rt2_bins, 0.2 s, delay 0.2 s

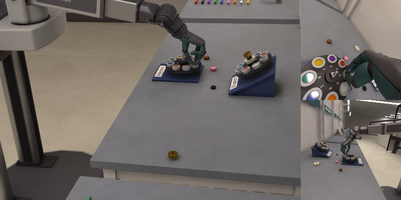R 714 -3 73, 0 0 -100, 87 50 0, 10, tips 15 35 122, 24 60 122, 6 60 123, -8 31 78, -19 33 70. Base. Camera 969 -1817 831, -21 87 -45, 98 20 -7

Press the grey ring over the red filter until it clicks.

0 128 139 126 128 128 128 226 128 128 128 128 128 128 128 128 128 128 128 128 128 128 128 128 128 128
